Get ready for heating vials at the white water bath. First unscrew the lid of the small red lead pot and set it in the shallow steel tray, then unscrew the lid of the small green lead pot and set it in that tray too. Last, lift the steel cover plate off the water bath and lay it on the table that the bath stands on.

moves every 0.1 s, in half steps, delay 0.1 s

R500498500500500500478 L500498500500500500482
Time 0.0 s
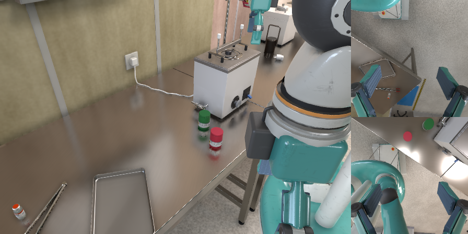C536 R558564442500600500515500599096e618543430 L526564298500600500485500401096e585542279

R500502500500504500500 L501502507502498499500
R497508500500510500500 L502510516504496495500
R496518501501516502500 L501520527505494491500
R493526501503524500500 L501528540507490487500
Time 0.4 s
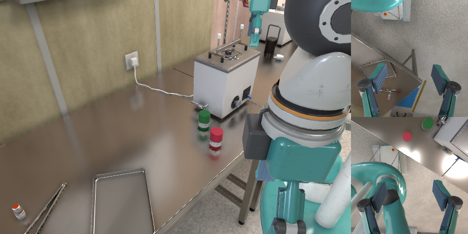C536 R557565442500600500520500598076e618543430 L527566300503600502487502401078e585542279

R493532501503532500500 L501536550509488483500
R490536500503536500500 L501540557512486480500
R488540501503536500500 L501544563514484479500
R488540501503536500500 L502546564514484479500
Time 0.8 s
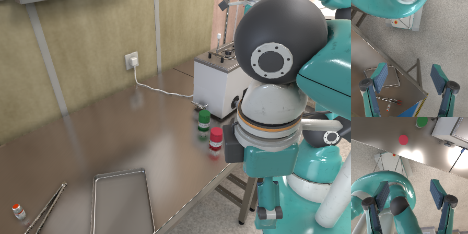C536 R555573443500600502543498590074e620543430 L527574312516598510497510401078e581542281

R490538500504536502500 L502546564513484477500
R490538500504536502500 L501546567514484476500
R490540500503538500500 L501546567516484478500
R490540500503538500500 L500546566514484479500
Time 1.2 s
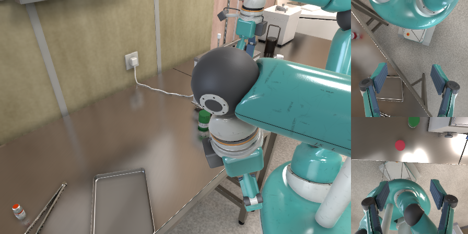C536 R553583443500600505566496575074e621543430 L527585326530593522512519403078e575543284

R490540500504536502500 L500546566514484479500
R490538500504536502500 L501546567514484479500
R490538500501536502500 L502546564514482479500
R488540501501538502500 L500546566514482479500
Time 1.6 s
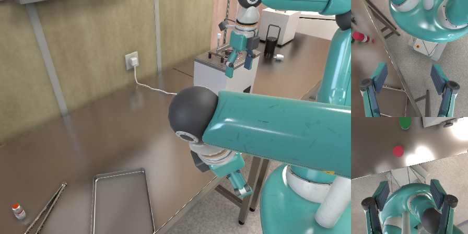C536 R551591443501600507582495556074e621543430 L528595339540585533525525406078e569544288

R490540500503538500500 L500546566514484479500
R490538500504536502500 L500546566516484478500
R491538502504536502500 L500546566516484478500
R491538502503536500500 L500546566514484479500
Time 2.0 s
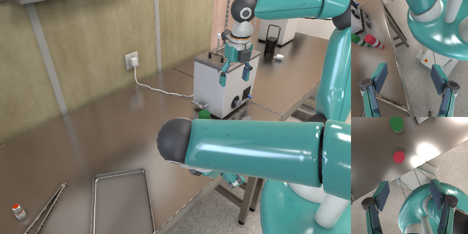C536 R548601443503600508596495528074e618543430 L528607355550572549543528414078e561547292

R490540500503536500500 L500546566513484477500
R490540500503538500500 L500546566513482477500
R490540500503538500500 L500546566514482479500
R490538500504536502500 L500544566515484481500
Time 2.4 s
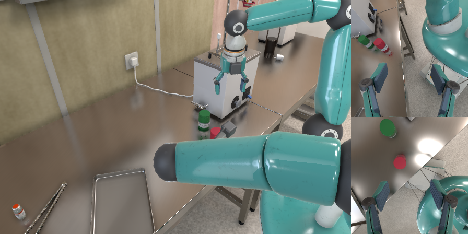C536 R546610443506599509600494499074e614543431 L528617370554557561559527423078e551551297

R490538500504536502500 L500544566514484479500
R490538500504536502500 L499546567514484479500
R490540500503538500500 L499546567514484479500
R490540500501538502500 L499544564514482479500
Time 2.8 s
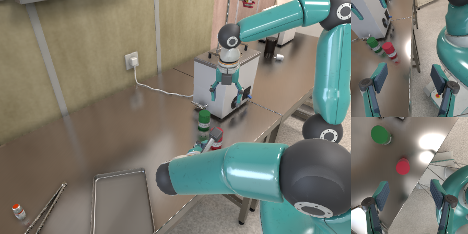C536 R544618443507599510597495475074e609543431 L528626383555543572570524432078e541558304

R490540500501536502500 L499544564514482479500
R490538500504536502500 L500546566514484479500
R490538500504536502500 L499546567514484479500
R490540500503536500500 L499544567514482479500
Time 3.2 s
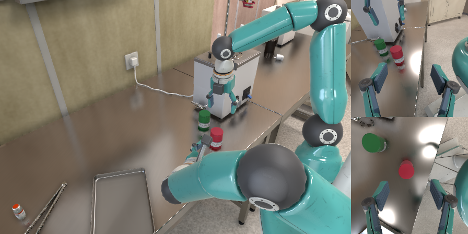C536 R541629444510599510584497446074e603544433 L528638399551525583582515445078e532568314

R490540500503538500500 L499542564514482479500
R490538500504538502500 L499542561515484481500
R493536501504534502500 L498538557514486482500
R493534501503530500500 L499532551511486484500
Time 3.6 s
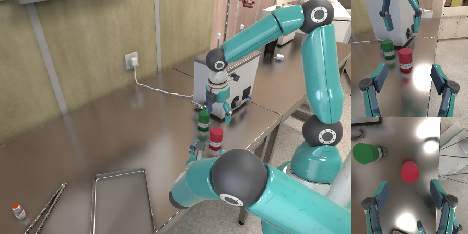C536 R538638444512599509566499425074e595546434 L527649412543509590590506457078e525582325

R494526499501524502500 L501524540509488488500
R496516498501518502500 L501518527507492492500
R499506498501510502500 L499510516504496495500
R500502500500504500500
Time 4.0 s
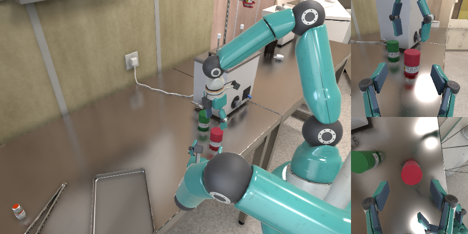C536 R537644444513599508552500415074e591548436 L527654420537500593593500463078e523591332

hold
hold
hold
hold
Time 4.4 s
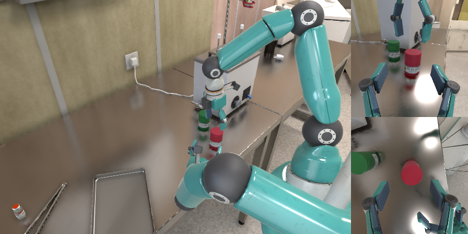C536 R537644444513599508551500414074e590548436 L527654421536500593593500464078e522592333

R502496499 L503496500
R502494499 L503494500
hold
hold
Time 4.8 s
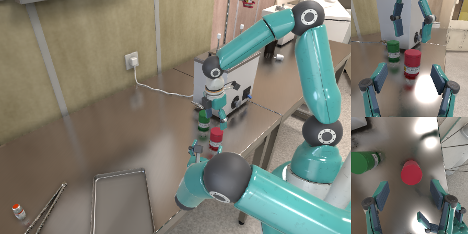C536 R537644444513599508552500414074e590548436 L527654421536500593593500464078e523592333

R503500500
R506512501
R508528501
R508540501
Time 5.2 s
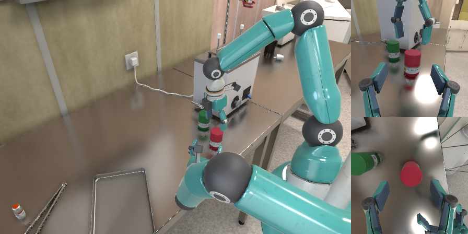C536 R538646444513599508551500414074e590548436 L527654421536500593593500464078e523592333

R508546501
R506542501
R503532500500500500460
R500518500500500500460
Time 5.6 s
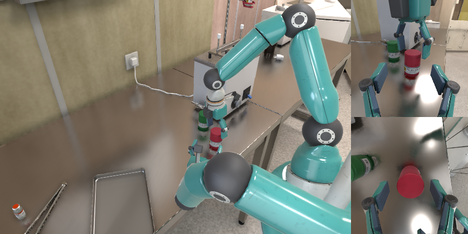C536 R539655444514599508552500414074e586550438 L527654421536500593593500464078e523592333

R500508500501500502460
hold
R502498499500500500460
R500496500500500500460
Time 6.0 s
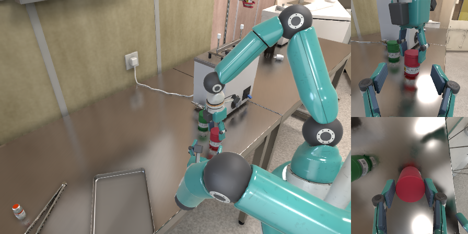C536 R539657444513599508551500414050e584551439 L527654421536500593593500464078e523592333

R500496500500500500490
R500496500500500500490
R500496500500500500490
hold
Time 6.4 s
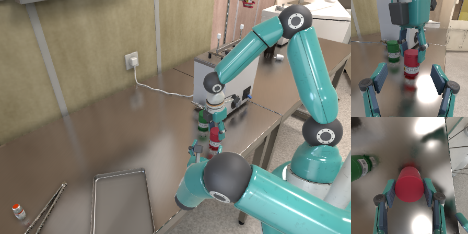C536 R539657444514599508551500414050e584551438 L527654421536500593593500464078e523592333

hold
R500480500
R502462499
R502434499
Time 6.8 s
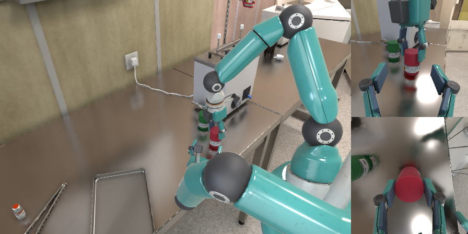C536 R539656444514599508551500414050e585551438 L527654421536500593593500464078e523592333

R500408497
R497396492
R493402485500496500500
R490434480500484500500
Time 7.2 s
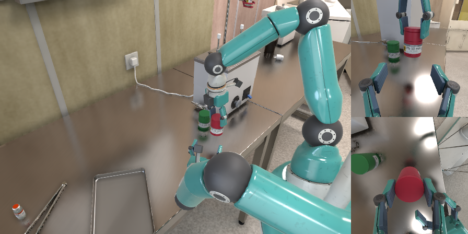C536 R539641443514599508552500414050e593547435 L527654421537500593593500463078e523592333

R487470477501472502500
R486494473500466500500
R483500468500466500500
R483504465500466500500
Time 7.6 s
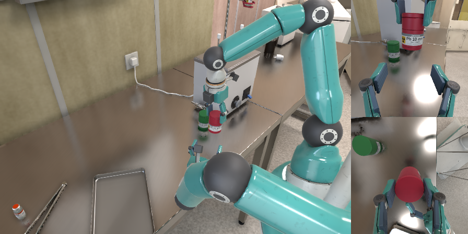C536 R535634438512599511569500427050e594545433 L527654421537500593593500463078e523592333

R483506465500468500500
R483508462500476500500
R483510458498486501500
R482512453498494501500
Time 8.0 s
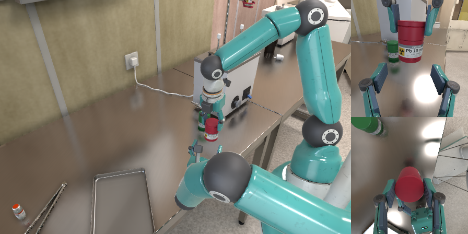C536 R531637430509599513582500443050e590546431 L527654421536500593593500464078e523592333

R482514451500498500500
R485510458
R490504470 L502496499500500500460
R496498485 L503496500500500500460
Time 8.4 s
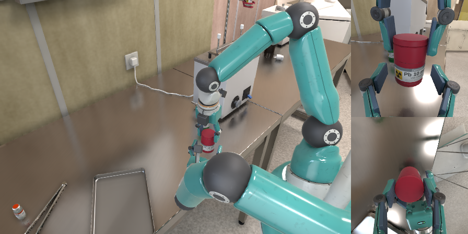C536 R527641420509599513583500444050e583547428 L527654421536500593593500464078e523592333

R501494494 L503496500500500500460
hold
L502498499500500500460
L502498499501500502460
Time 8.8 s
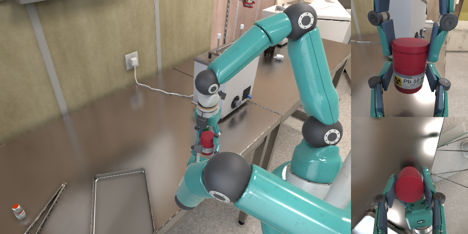C536 R526642419509599513583500444050e581547427 L527654421536500593593500464054e523592333

L503498498501500502460
R502490499 L504498499500500500490
L504496499500500500490
L502496499500500500490
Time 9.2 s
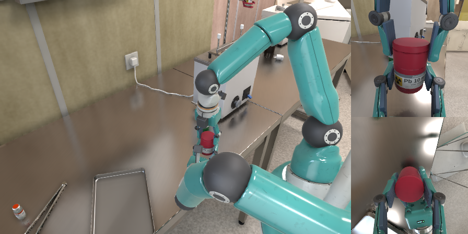C536 R527642419509599513583500444050e581547427 L527654421536500593593500464048e523592333

hold
hold
hold
hold
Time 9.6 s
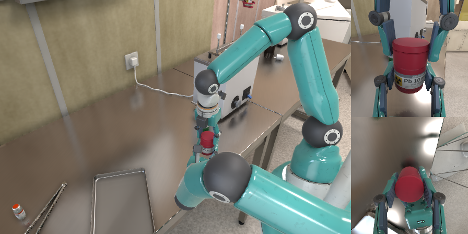C536 R527642419509599513583500444050e581547427 L527654421536500593593500464048e523592333

hold
hold
L504498499
hold
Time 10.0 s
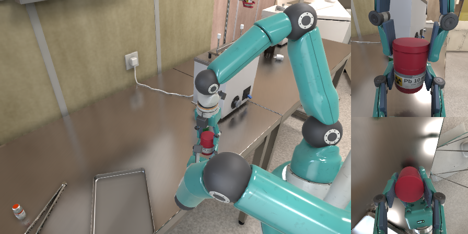C536 R527642419509599513583500444050e581547427 L527654421536500593593500464048e523592333

hold
hold
R502490499501468502500
R502490499501434502500
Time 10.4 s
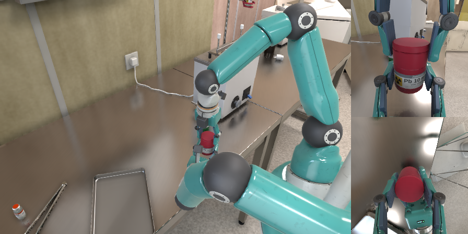C536 R527642419509599513583499444050e581547427 L527654421536500593593500464048e523592333

R502496499500420500500
R502490499500420500500
R502490499500418500500
R502490499502424499500
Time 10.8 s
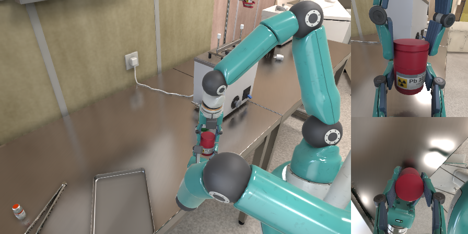C536 R526642419499599515600501501049e585546427 L527654421535500594594499465049e523592333

R503492500502452499500
hold
R503492498499494498500
L503496498
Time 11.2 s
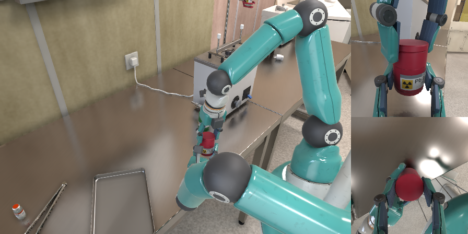C536 R527642419495599515596501528049e588545428 L527654421535499594594499465047e523592333

hold
R503492500502498499500
R503492500502490499500
R503492500502482499500
R502492499502478499500
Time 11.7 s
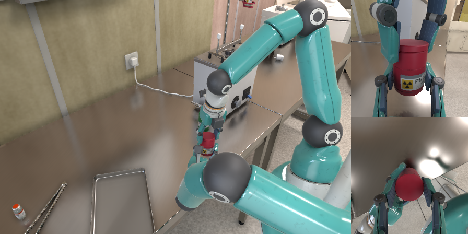C536 R527642419495599514595501531049e588545428 L527654421535499594594499465047e523592333

R502492499502476499500 L502496499500502503490
R502492499500474500500 L504496499500502503490
R502492499500472500500 L504496499500502503490
R502492499500480500500
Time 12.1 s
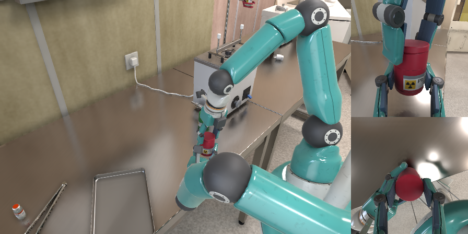C536 R527642419493599514589500545049e589545428 L527654421535500594594499465046e523592333

hold
hold
hold
hold
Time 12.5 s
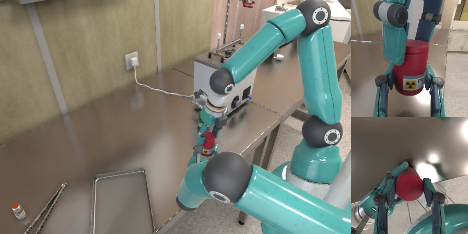C536 R527642419492599513586500552049e590545428 L527654421535500594594499465046e523591333

R502492499500450500500
R502492499500404500500
R504492499502390499500
R506494501502396499500
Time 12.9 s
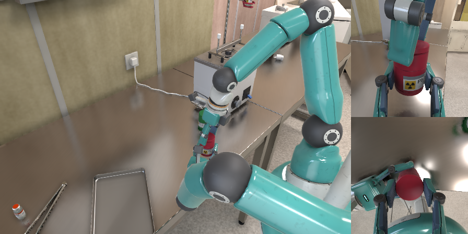C536 R527641419486599508556501583049e593544429 L527654421535500594594499465046e523592333

R503494500502432499500
R500494500
R500494500503496500500
hold
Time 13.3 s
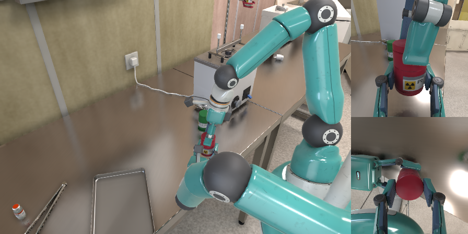C536 R527641419485599502519501598049e595544430 L528654421536500593593499464045e523592333

hold
L502494499501500502514
hold
hold
L500496497500500500500
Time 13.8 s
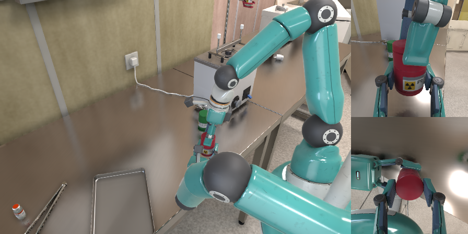C536 R527642419484599503518500598049e595544430 L528654421536500593593500464049e523592333

hold
hold
R504490502 L502498499500500500518
R508490514
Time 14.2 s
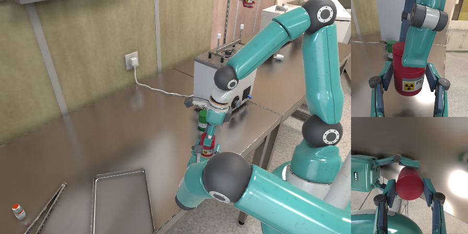C536 R527642419485599503519500598049e595544430 L527654421537500593593500463060e523592333

R515490529
R520492545
R525494552500502500500
R521494540500514500500
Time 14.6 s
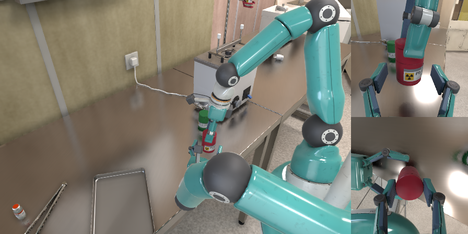C536 R529642425484599503519500598049e598544432 L527654420537500593593500463078e523592333

R513492523500526500500
R508492514502532499500
R508492514502534499500
R508492514501536502500
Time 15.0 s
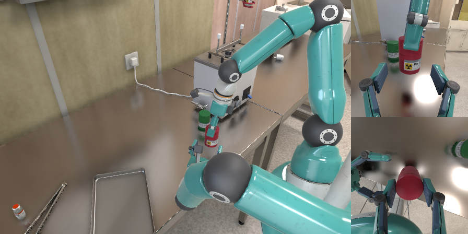C536 R532642432486599505534500594049e600544433 L527654420537500593593500463078e523592333

R510492513500538503500
R510492513500538500500
R511492514500536500500
R511494514500536500500
